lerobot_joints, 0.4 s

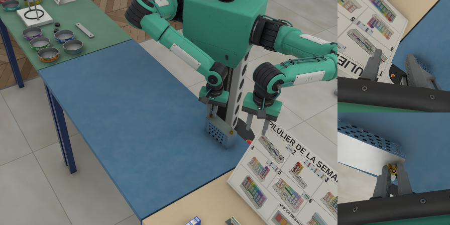R joints 114 -6 -114 99 -68 63 84, 434 143 92, 0 0 -100, 17 -98 0, 12. L joints 116 51 -101 83 105 -101 -145, 633 377 296, 0 -1 -100, 6 -100 1, 41. Torso joints 553. Camera 1559 564 1187, -64 -36 -68, -50 87 1
{"right_j1.pos": 113.8, "right_j2.pos": -5.8, "right_j3.pos": -113.6, "right_j4.pos": 98.8, "right_j5.pos": -68.1, "right_j6.pos": 62.6, "right_j7.pos": 84.2, "right_grip.pos": 11, "left_j1.pos": 116.5, "left_j2.pos": 51.1, "left_j3.pos": -101.2, "left_j4.pos": 82.7, "left_j5.pos": 105.4, "left_j6.pos": -101.4, "left_j7.pos": -144.9, "left_grip.pos": 37, "t1.pos": 553.0}

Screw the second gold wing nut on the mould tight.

{"right_j1.pos": 117.1, "right_j2.pos": -7.3, "right_j3.pos": -116.6, "right_j4.pos": 98.8, "right_j5.pos": -63.9, "right_j6.pos": 59.0, "right_j7.pos": 115.1, "right_grip.pos": 1, "left_j1.pos": 116.5, "left_j2.pos": 51.0, "left_j3.pos": -101.2, "left_j4.pos": 82.7, "left_j5.pos": 105.4, "left_j6.pos": -101.4, "left_j7.pos": -144.9, "left_grip.pos": 37, "t1.pos": 552.9}
